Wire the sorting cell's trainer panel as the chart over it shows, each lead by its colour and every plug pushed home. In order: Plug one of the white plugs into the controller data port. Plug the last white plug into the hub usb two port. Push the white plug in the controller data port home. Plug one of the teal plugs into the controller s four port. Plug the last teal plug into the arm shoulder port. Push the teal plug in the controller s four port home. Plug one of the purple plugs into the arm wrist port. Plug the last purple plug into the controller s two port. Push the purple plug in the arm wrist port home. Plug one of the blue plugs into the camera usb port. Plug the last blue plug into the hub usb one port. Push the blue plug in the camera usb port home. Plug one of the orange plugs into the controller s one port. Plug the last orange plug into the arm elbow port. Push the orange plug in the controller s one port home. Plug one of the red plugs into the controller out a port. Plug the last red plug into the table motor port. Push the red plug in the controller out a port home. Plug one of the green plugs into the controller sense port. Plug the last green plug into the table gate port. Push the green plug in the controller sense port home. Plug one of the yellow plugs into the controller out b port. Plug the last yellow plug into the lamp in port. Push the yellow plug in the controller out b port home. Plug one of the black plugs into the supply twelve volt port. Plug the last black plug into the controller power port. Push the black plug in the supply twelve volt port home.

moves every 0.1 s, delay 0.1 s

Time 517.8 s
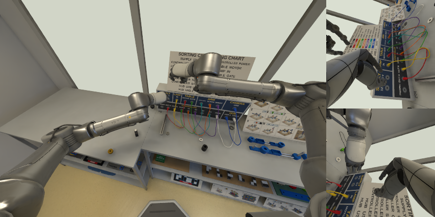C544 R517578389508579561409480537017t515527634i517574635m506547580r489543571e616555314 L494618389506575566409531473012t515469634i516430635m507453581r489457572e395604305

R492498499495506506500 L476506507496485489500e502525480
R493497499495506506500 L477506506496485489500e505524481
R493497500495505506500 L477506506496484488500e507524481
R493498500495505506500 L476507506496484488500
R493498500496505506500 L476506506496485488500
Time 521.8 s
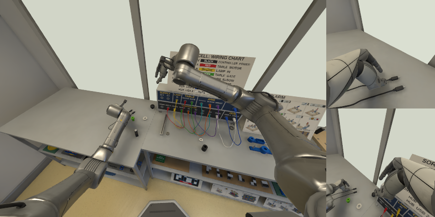C544 R490575389455589511483479596017t515527634i517574635m506547580r489543571e591573326 L417662412531584545582501442012t515469634i516430635m507453581r489457572e419632286

L501500500
L504502504500501500500
L508504509
L511507514500502500500
R501499499 L513510517500503499500
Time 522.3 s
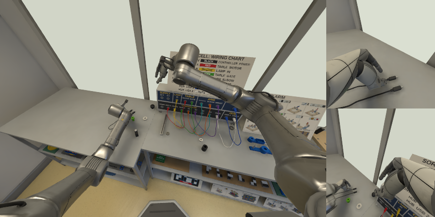C544 R490575389455589511483479596017t515527634i517574635m506547580r489543571e591573326 L419663415531584544581500441012t515469634i516430635m507453581r489457572e421631288

L512510516e506487519
L510511512500501500500e502488516
L505511506e499491511
L502510502e499494507
L501509500
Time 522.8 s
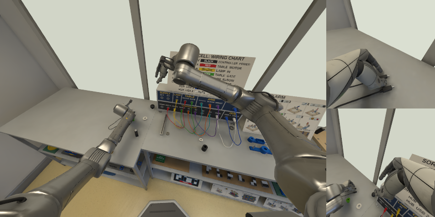C544 R490575389455589511483479596017t515527634i517574635m506547580r489543571e591573326 L424670421533584543579500439012t515469634i516430635m507453581r489457572e423626295

L501506500
hold
L500503499t500497500i500502500
Lt501495500i501504500
hold
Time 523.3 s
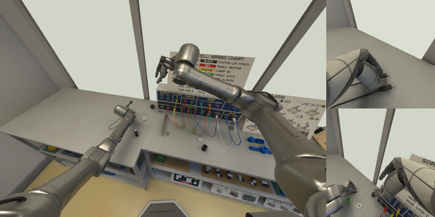C544 R490575390455589511483479596017t515527634i517574635m506547580r489543571e591574327 L424671422533584543579500439010t515468634i516431635m507453581r489457572e422625296

Lt501495500i500504500
Lt501495500i500504500
Lt501495500i500504500
Lt501494500i501505500
Lt501494499i500505500
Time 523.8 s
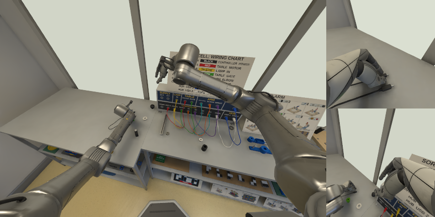C544 R490575390455589511483479596017t515527634i517574635m506547580r489543571e591574327 L424671422534584543579500439002t516463635i517438636m507453581r489457572e422625296

Lt500497499i500502500
Lt501487496i501510496m500500498r500500499
Lt503475490i504522490m500500496r500500497
Lt504465483i506531483r500500497
Lt504466484m500500496r500500497
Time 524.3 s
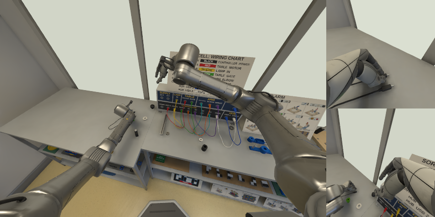C544 R490575390455589511483479596017t515527634i517574635m506547580r489543571e591574326 L424671422533584543579500439000t517461634i520440635m507453578r489457570e422625296

Lt504467485m500500497r500500497
Lt504468485m500500497r500500497
Lt504467485m500500497r500500497
Lt504467485m500500497r500499497
L499500498t504467485m500500497r500499497
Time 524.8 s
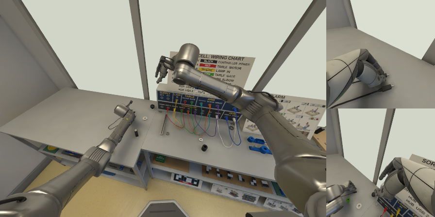C544 R490575390455589511483479596017t515527634i517574635m506547580r489543571e591573326 L424671422533584543579500439000t517460634i518440635m507453573r489456565e422625296

L499494498t504467485m500500497r500499497
L498483497t504468485m500500497
L497469496501501500500t503473488i504526487m500499497r500499498
L494461491t503480493i503519492r500499498
L489458485501503498500t503477491i503522490m500499499r500499499
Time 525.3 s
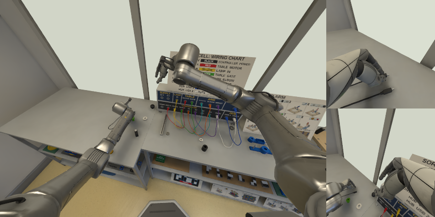C544 R490575389455589511483479596017t515527634i517574635m506547580r489543571e591573326 L423663421533584543579500439000t517460634i518440635m507452568r489455561e421626294

L484457478502505496500t503473489i503525487r500499499e472503486
L478457472502507495500t504470487i501528485e464503481
L475458469502508495500t505467485i504531483e463501479
L475458468502508495500t505467485e463498480
L478457470502508494500t505467485e464494483
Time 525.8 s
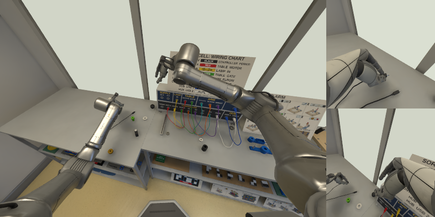C544 R490575389455589511483479596017t515527634i517574635m506547580r489543571e592573326 L413639407544579543572497431000t517461634i517440635m507452568r489454560e403628283

R500499499499501501500 L484455476502509494500t505467484i506530484
R498499499498502503500 L491451484502510494500t505467484
R497499500497503504500 L501448494502510493500t505467484
R496499500496504505500 L508445502503511492500t505467485
R495499500496505506500 L512444506503511493500t505467485
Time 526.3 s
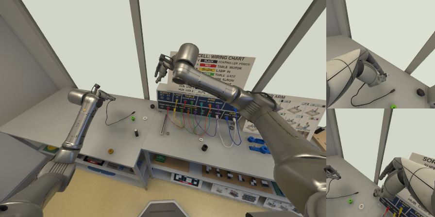C544 R488575390451587509488483598017t515527634i517574635m506547580r489543571e590575327 L410614401559571538559493419000t517460634i518440635m507452568r489454560e391621283

R495499500496505506500 L513444507503511493500t505467485
R495499500496504505500 L514443507503510493500t505467485
R495498499495504505500 L514444507503510492500t505467485
R495498499495505506500 L514444507503511493500t505469486i506529485
R496499500496505506500 L514445507504511493500t505469486
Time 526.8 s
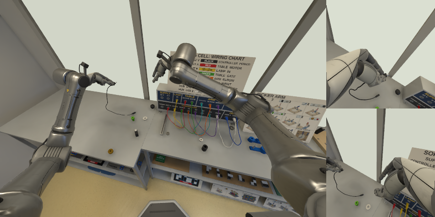C544 R485574390444583507497490599017t515527634i517574635m506547580r489543571e587577327 L417589404573562530544491411000t517460634i518440635m507452568r489454560e388611293

R496499500496505506500 L515444507504510493500t504472488i505526487
R495500500496504506500 L515444507503510492500t504472488
R494502501496504505500 L517445507503510493500t503480492i503519492m500499499r500499500
R493509504497504504500 L519447506503509493500t503482493i503517493
R490519508498503503500 L524449505503509494500t503485495i503514495
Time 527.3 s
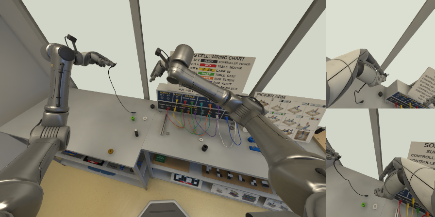C544 R482575391437577506505497600017t515527634i517574635m506547580r489543571e583580327 L425560408584551518525492404000t517461634i517440635m507451567r489453560e389595306

R488529513e487514498 L529452504503508494500t503483495i503515494
R487536517499500501500e485515498 L534453503503508494500t502484495i502514494m500501501
R486541518e483517497 L536454502503507495500
R485543518e481519496 L536454502503507495500r500501500
R485542519501501500500e479517496 L536455502503507495500t503483494i503516494
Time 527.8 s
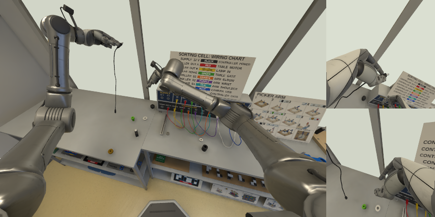C544 R474593399435576504507500600017t515527634i517574635m506547580r489543571e576587326 L441536410591541507510495401000t517461634i517439635m507452568r489453560e396580317

R485542519e477515497 L536455502503508494500t503485495i503515495
R486541518 L535455502503507494500
R487540517 L534457502502507495500t503484494i502516493
R488535515 L530462501502506496500t503485495i502515494
R491525511 L523471500502504497500t503483494i502516493
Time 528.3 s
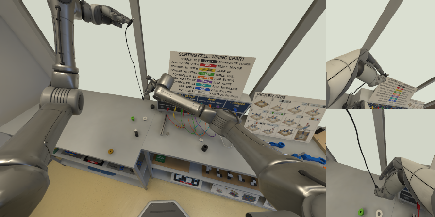C544 R466614409435576504507500600017t515527634i517574635m506547580r489543571e565595324 L459513411595532496496498400000t517461634i517439635m507452568r489454560e407565326

R495515506 L514482500501502498500
R498506502 L506491499t503484495i502515495
L502497498501500499500
hold
hold
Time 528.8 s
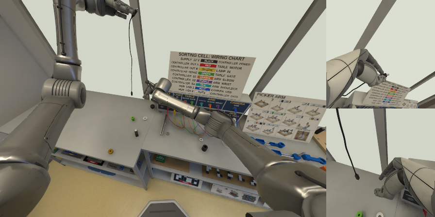C544 R464620412435576505507500600017t515527634i517574635m506547580r489543571e560597323 L464507411595530493493500400000t517461634i518439636m507452568r489454560e412558329

hold
L502498498
R502498498 L503498498
R503498498
L503499498
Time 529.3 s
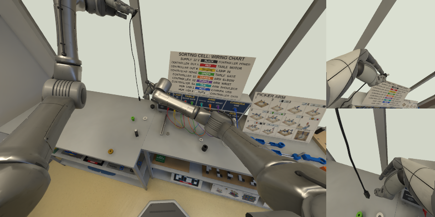C544 R464620412435576505508499600017t515527634i517574635m506547580r489543571e560597323 L464507411595529494493500400000t517461634i518439636m507452568r489454560e412559328

hold
hold
hold
hold
R501499499
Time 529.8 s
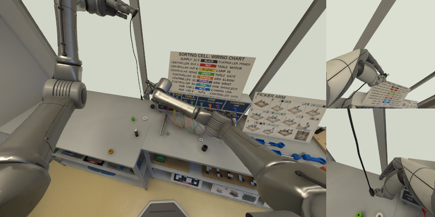C544 R465620412435576505508499600017t515527634i517574635m506547580r489543571e561597323 L464507411595529494493500400000t517461634i518439636m507452568r489454560e412559328

hold
hold
hold
hold
hold
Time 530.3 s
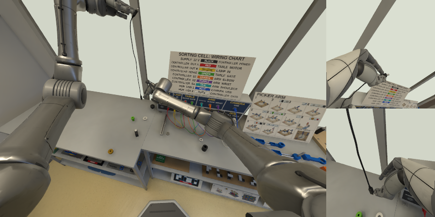C544 R465620412435576505508499600017t515527634i517574635m506547580r489543571e561597323 L464507411595529494493500400000t517461634i518439636m507452568r489454560e412559328

hold
hold
R498500498500499500500
R496501497
R492503496500498500500
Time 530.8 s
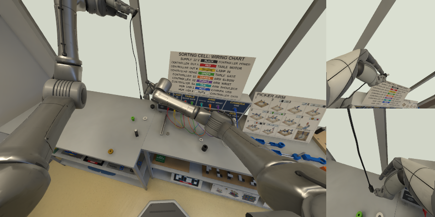C544 R464620412435576505507499600017t515527634i517574635m506547580r489543571e560597323 L464507411595529494493500400000t517461634i518439636m507452568r489454560e412559329

R490505495500497500500
R491504496500497499500
R494502497500497499500
R498500498
Lt503485495i502516493
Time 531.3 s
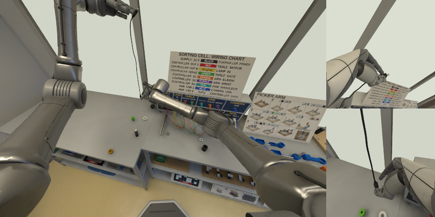C544 R460623411436577502502500600017t515527634i517574635m506547580r489543571e558597324 L464507411595529494493500400000t517461634i518439636m507452568r489454560e412559328

hold
hold
hold
hold
hold
hold
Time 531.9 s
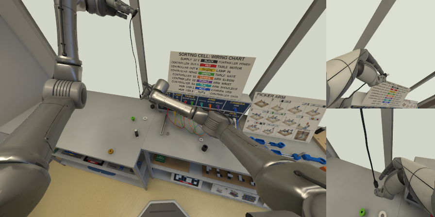C544 R460623411436577502502500600017t515527634i517574635m506547580r489543571e557597324 L464507411595529494493500400000t517461634i517439635m507452568r489454560e412559328

hold
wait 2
R497499499500502501500t500501500i499501500
R493499499499503501500t501504500i500497500
R492499499499503500500t501505500
R495498499500502500500t501505500i500496500
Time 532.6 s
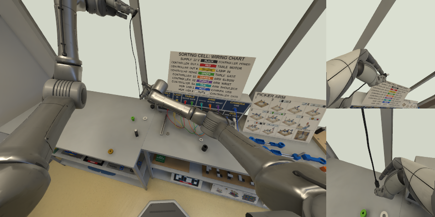C544 R458623411435576502505501600015t515529634i516573635m506547580r489543571e556597323 L464507411595529494493500400000t517461634i517439635m507452568r489454560e412559328

R499499499t501504500i500496500
Rt501504500i500496500
Rt501504500i500496500
Ri500496500
Rt501503500i500496500
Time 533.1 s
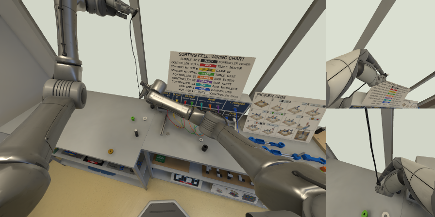C544 R457623411435576504506500600004t516536634i517567635m506547580r489543571e554598323 L464507411595529494493500400000t517461634i517439635m507452568r489454560e412559328

Rt500503500i500496500
Rt500503500i500496500
Rt500504500i500495500
Rt500501500i500499500
Rt501512495i502488495m500500499r500500498
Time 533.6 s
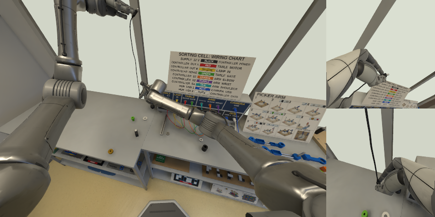C544 R457623411435576503506500600000t517538635i517563636m506547580r489543571e554598323 L464507411595529494493500400000t517461634i517439635m507452568r489454560e412559329

Rt503524490i505476489m500500497r500500497
Rt504532485i506469484r500500497
R502497498501499498500t503531485i506471485m500500497r500500497 L501502498498499500500
R504496498503497496500t504531485i506471485m500500497r500500497e503492505 L501506498496498500500
R507494497506494493500t503531486m500500497r500500497e507489506 L500512498493495500500
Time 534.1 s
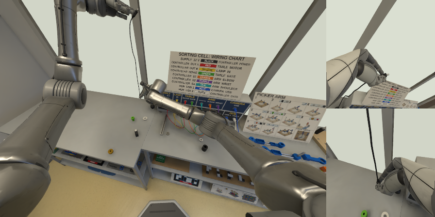C544 R457622411437577504505499600000t517541633i517561635m506547577r489543567e554597324 L464508411595529494494499400000t517461634i517439635m507452568r489454560e412559328

R509494497508492491500t503530486m500500497r500500497e509488506 L500517498491494500500
R509492496509490489500t503531486m500500497r500501497 L500521498489493499500
R511492496509490488500t503531486m500500497r500501497 L500523498488492499500
R511491495509489487500t503531486m500500497 L499524499487492500500
R511491496510489487500t503531486m500500497r500501498 L499524499487492500500
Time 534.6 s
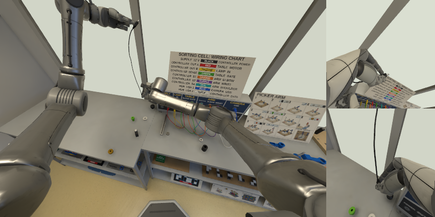C544 R462620410451587507488485598000t517541634i517561635m507547572r489544562e560592326 L463518412596527501506480402000t517461634i517439635m507452568r489454560e410566327

R510491496510489487500t503531486m500500497 L500524499487492499500
R510492495510489487500t503531486m500501497r500501499 L500523499488492499500
R511491496510489487500t503531485r499502499 L499523498488492500500
R510493495509489488500t503531485 L499523498487492500500
R511492495509490488500t503531485 L499523498487492500500
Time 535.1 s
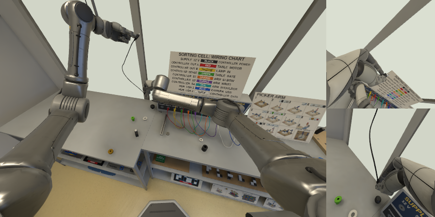C544 R468617409471594516464474590000t517541634i517561635m507549568r489546560e566584329 L462531412596527509520459411000t517461634i517439635m507452568r489454560e410573325

R510492495510490487500t503530485 L499523499487492500500t502485495
R511493495510489487500t503530486 L499523499488492500500t502485495
R510493495509489487500t503530486 L500523498488492500500t502485495
R511493494509489488500t503530486e510481504 L500523498487492499500t502485495
R511493494510489487500t503530486 L500523498487492499500t502484494i503517493
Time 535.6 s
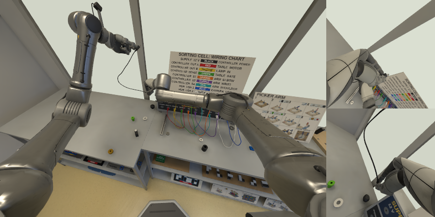C544 R474613407490595531440470574000t517541633i517561635m507549568r488547560e573575331 L461545412594529517532438429000t517461634i517439635m507452568r489454560e410579324

R511492494510489487500t503530486 L499523498487492500500t502485495i503516494
R511493493509490487500t503530486 L499523497488492500500t502485495
R510493493509490488500t503530486 L499522497488492500500t502483494i503517493
R511494493510489488500t503530486 L499523497487492500500t502485495i502516494
R511494494510489487500t503530486 L499523498487492499500t503483494i503517493
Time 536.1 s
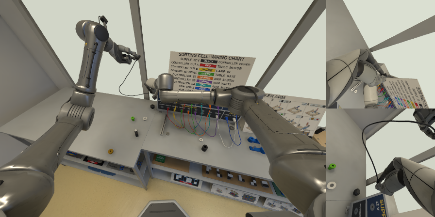C544 R479610405503589545423474557000t517541633i517561635m507549568r488547560e578569331 L460556412592533523540425448000t517461634i517439635m507452568r489454560e411582323

R512494494510489487500t503530486 L500523498487492499500t502485495i503516494
R511494493509489487500t503530486 L500523497487492500500t502485495
R511494494509490487500t503530486 L499523497487492500500t502485495e498500500
R511494493509490487500t503530486 L499522498488491500500e493498499
R511495493510490488500t503530486 L498523498488491500500t502483495i502517493e496499499
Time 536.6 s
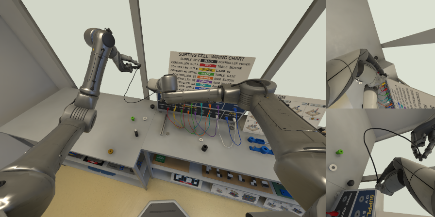C544 R485607403513578562408486537000t517541633i517561635m507549568r488547560e583561331 L459569412588537529545415473000t517461634i518439635m507452568r489454560e413585322

R510499494509490489500t503530486 L499525497489493499500t502484495e502503499
R509508495507492490500t503530486 L500529497490494499500t502485495i502516494
R507522497505494493500t503530486 L500537499493496500500
R504536498503497496500t503530486e497525498 L499546499495497500500
R501548499501499498500t503530486e493534497 L499551499
